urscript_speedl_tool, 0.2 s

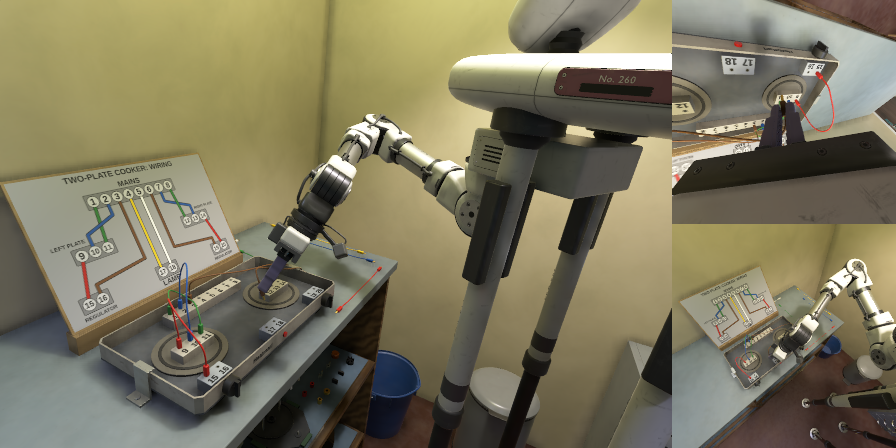R -101 374 642, -48 84 -25, 2 -28 -96, 7. Base. Camera 539, 3 35 94, 100 -9 0

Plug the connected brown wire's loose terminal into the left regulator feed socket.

speedl(in_tool([-0.044, 0.164, 0.139, 0.17, -0.60, -0.60]), a=5)
rq_move(254)
set_base([0.000, 0.000, 0.00])
